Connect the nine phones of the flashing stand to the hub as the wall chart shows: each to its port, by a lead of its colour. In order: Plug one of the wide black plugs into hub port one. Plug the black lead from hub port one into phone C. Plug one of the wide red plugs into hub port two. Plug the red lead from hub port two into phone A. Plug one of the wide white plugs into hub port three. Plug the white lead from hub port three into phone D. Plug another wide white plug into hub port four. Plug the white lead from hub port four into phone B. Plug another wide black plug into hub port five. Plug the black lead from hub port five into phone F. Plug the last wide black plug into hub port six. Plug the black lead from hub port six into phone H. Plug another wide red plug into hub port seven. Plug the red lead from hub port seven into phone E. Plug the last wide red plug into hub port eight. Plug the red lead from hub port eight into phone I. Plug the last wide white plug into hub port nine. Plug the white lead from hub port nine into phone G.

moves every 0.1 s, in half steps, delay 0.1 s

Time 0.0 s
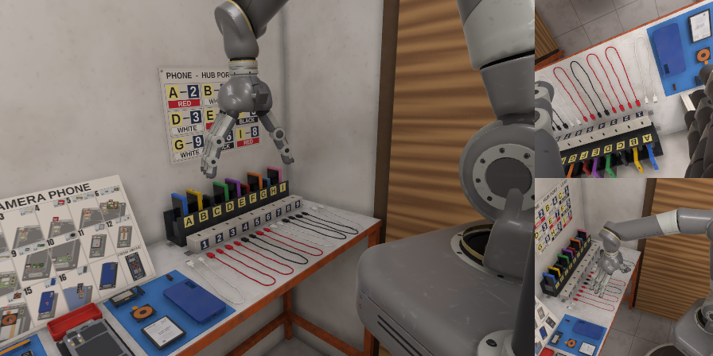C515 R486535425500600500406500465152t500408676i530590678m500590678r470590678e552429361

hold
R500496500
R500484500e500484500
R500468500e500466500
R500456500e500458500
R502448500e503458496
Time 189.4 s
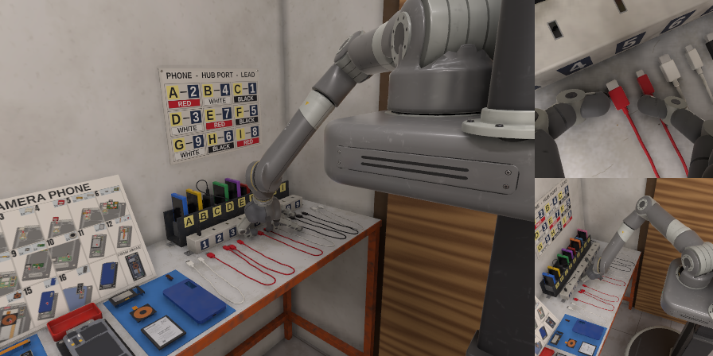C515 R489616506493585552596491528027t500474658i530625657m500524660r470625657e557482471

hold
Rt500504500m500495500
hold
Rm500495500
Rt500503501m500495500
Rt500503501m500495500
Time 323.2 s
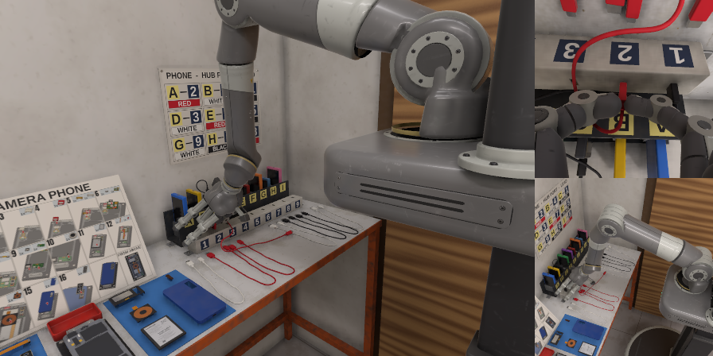C515 R451602495458581541429499430001t500485657i530616664m500510659r470614666e489455429

Ri500492505r500496503
Ri500509493m500478486r500505496
Ri500512491
Ri500512491r500505496
Ri500509492r500505496
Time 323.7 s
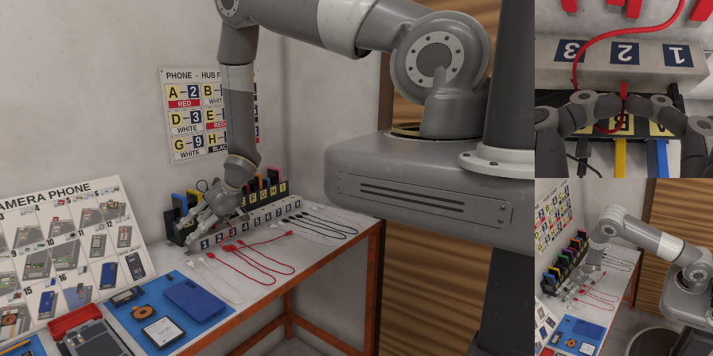C515 R451602495458581541429499430001t500486657i530615664m500510660r470610669e489455429

Ri500506495
hold
hold
hold
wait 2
R497502501
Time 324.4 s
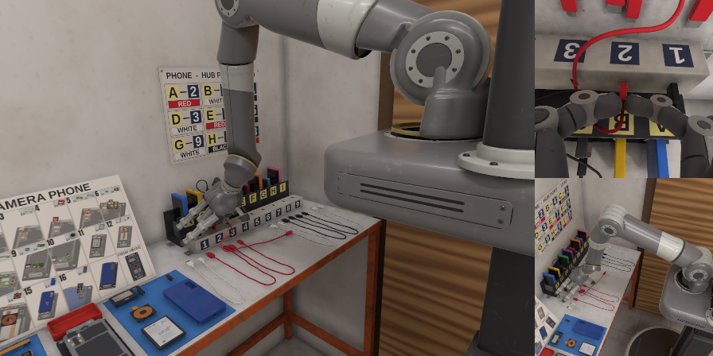C515 R451602495458581541429499430001t500486657i530625656m500510660r470610669e489455429

hold
R497502501
hold
hold
R497504501
R497506501
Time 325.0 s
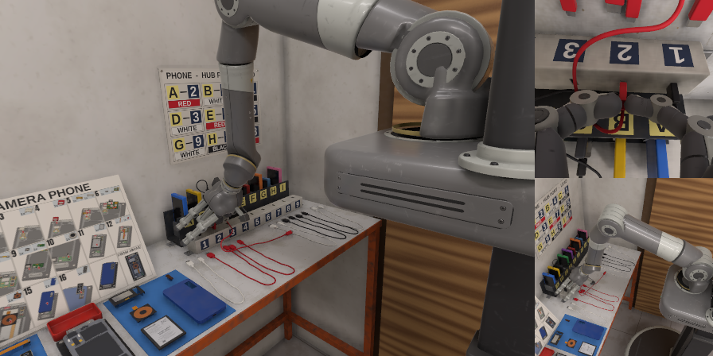C515 R450602495458581541429499430001t500486657i530625656m500510660r470610669e489455429

R497508501
R497510501
R498512499
R498514499
hold
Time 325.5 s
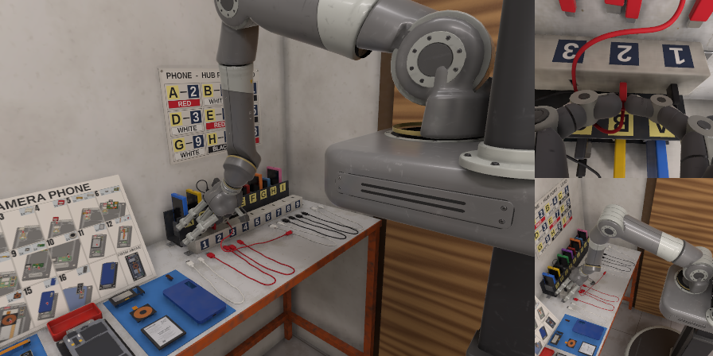C515 R450602495458581542429499430001t500486657i530625656m500510660r470610669e489455429

hold
R498512499
R498514499
R498516499
Ri500502499
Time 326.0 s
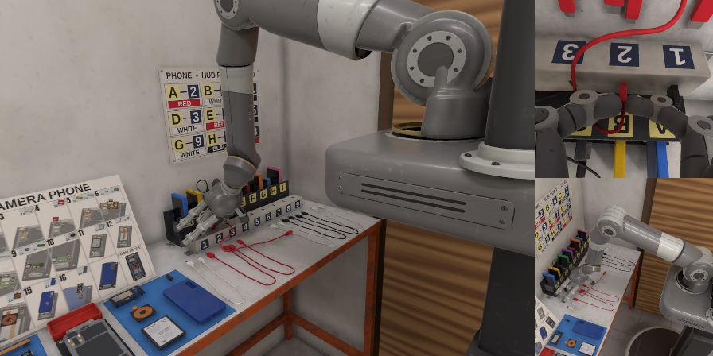C515 R450603495458581542429499430001t500486657i530625656m500510659r470610669e489456429

hold
hold
R498508499t500493502i500498502m500509501r500511491
R498502499t500491502m500511501
Rt500491502m500513501
R500500500500500500500t500492502m500510501
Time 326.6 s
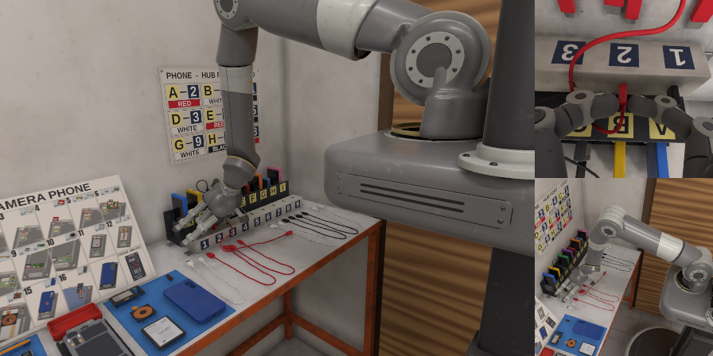C515 R450603495458581541429499430012t500481658i530625657m500516660r470614666e489455429

Rt500498500m500508501r500506495
Rt500501500
Rm500504501
Rt500502500m500502501r500505496
R498500496t500499500m500503501r500509492
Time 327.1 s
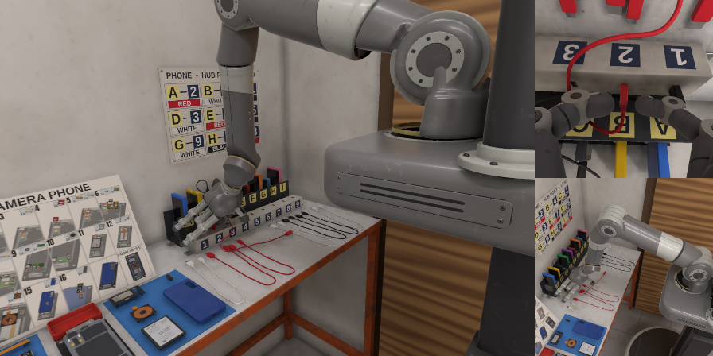C515 R450603495458581541429499430020t500478658i530625657m500522660r470617664e489455430

R501498494t500499500m500502501r500508493
R505494491r500505496
R510490487r500503497
R517486483m500500501r500501499
R526478476m500498500
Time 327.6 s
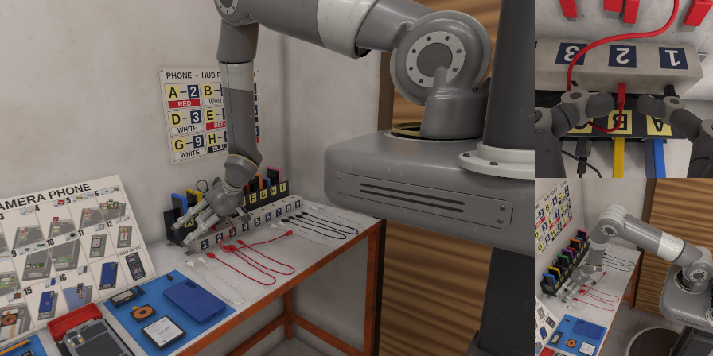C515 R452601492458581541429499430022t500478658i530625657m500523660r470624657e489454429

R532470470m500497500
R533472468
R529474471
R521480477
R515488486
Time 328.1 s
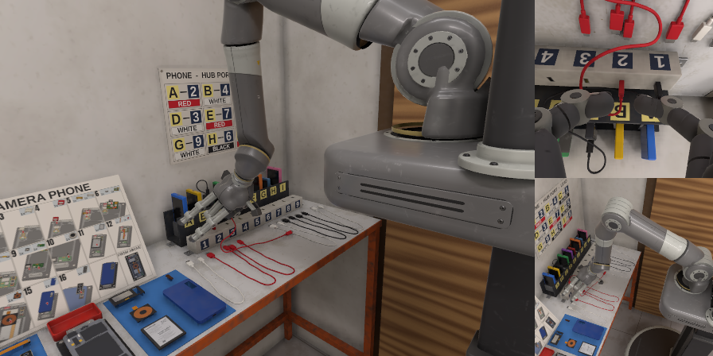C515 R460594484458581541429499430020t500478658i530625657m500521660r470625657e491445424

hold
hold
R500500500
hold
R501500498t500496500m500504500
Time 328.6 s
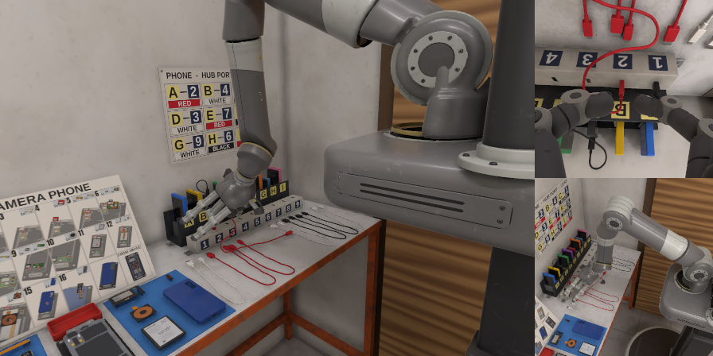C515 R461592483458581541429499430020t500478658i530625657m500521660r470625657e492443423

R509500493498500499500
R521498485496500495500
R535494472492500493500
R549492462492500490500
R564490452487500487500
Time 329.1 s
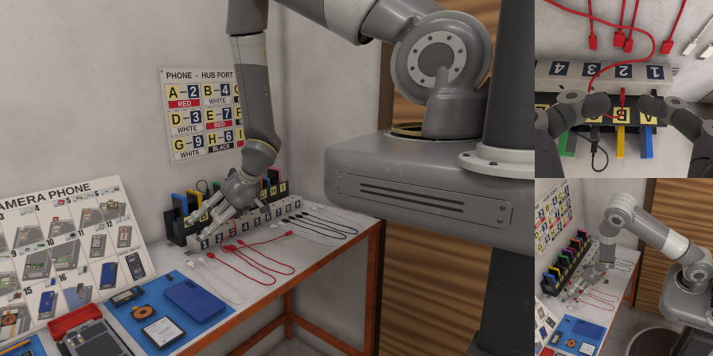C515 R468592478462584538429499430027t500474658i530625657m500524661r470625657e493440423

R570488446483500485500
R576488448483500483500
R577488450479500480500
R574486454477500479500
R570486461478500478500
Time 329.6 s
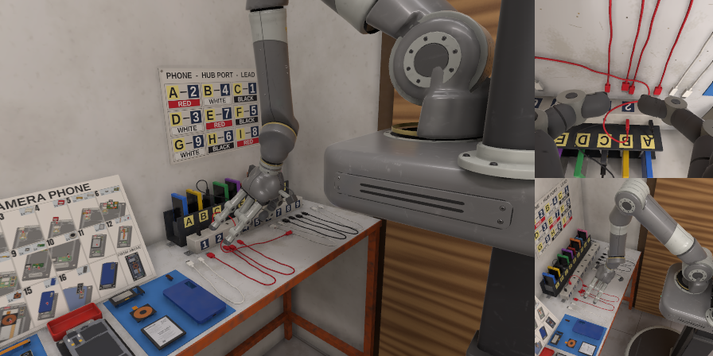C515 R488589464476594524429499430027t500474658i530625657m500525661r470625657e504429423

R561488469479500480500
R551490477483500482500
R546492486483500483500
R541490490481500481500e600498555
R539488498481500481500e588504548
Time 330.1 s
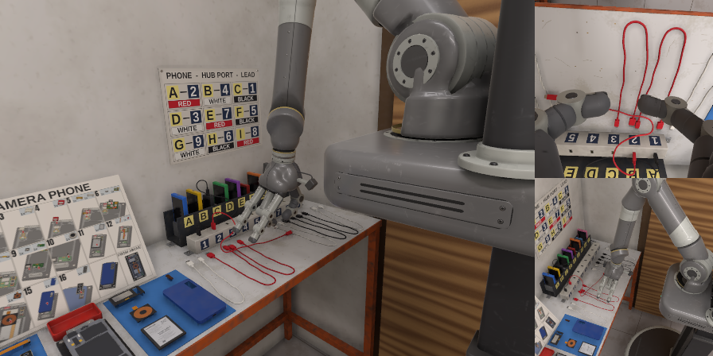C515 R504586456493599508429500430027t500474658i530625657m500525661r470625657e526422432

R532490501481500484500e571510541
R526492504483502485500
R516494505487502490500
R509496505492500493500
R503498502496500495500
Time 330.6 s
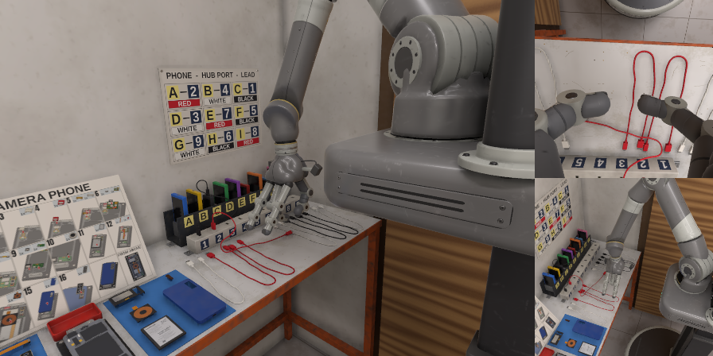C515 R511583456506600494429500430027t500474658i530625657m500525661r470625657e542423441

hold
hold
hold
R500502504500496500500
R499504509501492498500
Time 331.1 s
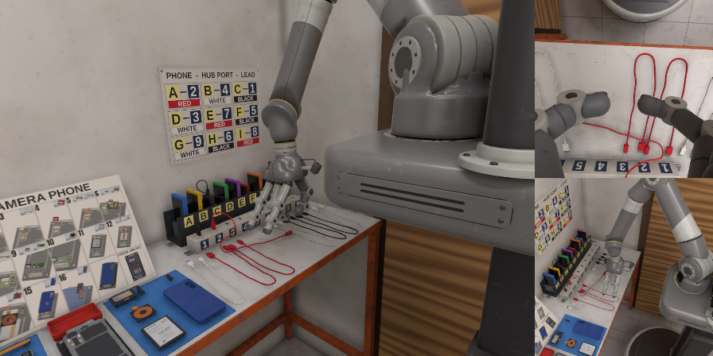C515 R512583457507599493429500430027t500474658i530625657m500525661r470625657e542424442

R499506513501486498500
R498508520502480497500
R498512527503474495500
R497514528503470495500
R496514530501470494500
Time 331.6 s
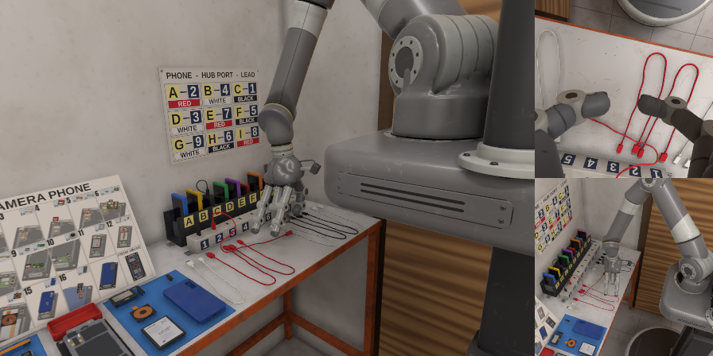C515 R511586462511599496444503417027t500474658i530625657m500525661r470625657e540427444

R496514530501470494500
R495514532501470494500
R496514530502470492500
R496514530502470492500
R496514530501470494500
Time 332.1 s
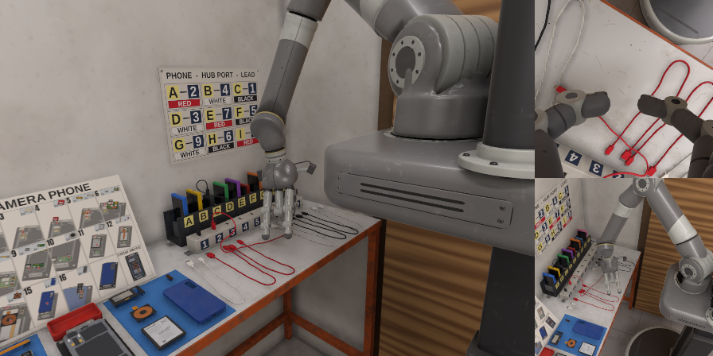C515 R510590471518598501471507405027t500474658i530625657m500525661r470625657e536432447

R496514530500470493500
R496514530501470491500
R496514530501470491500
R496514530501470491500
R496514530498470492500
